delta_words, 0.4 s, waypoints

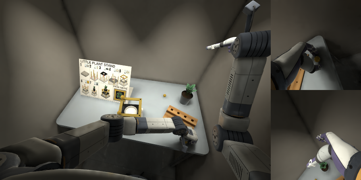R 386 248 487, -19 57 80, 97 0 24, 96, tips 15 -12 123, 21 106 124, 4 106 125, -13 107 122, -28 104 102. L 312 729 221, 0 100 0, -100 0 2, 41, tips 15 -19 124, 24 -75 125, 6 -75 125, -10 -40 66, -21 -39 60. Base. Camera 1569, 0 75 66, 100 0 0

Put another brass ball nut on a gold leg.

R right 0 tipaway 0t500500500i500500500r500500500 L down 1 tipaway 0 close 11t500495500i500506500m500506500r500500500l500500501 B499500500
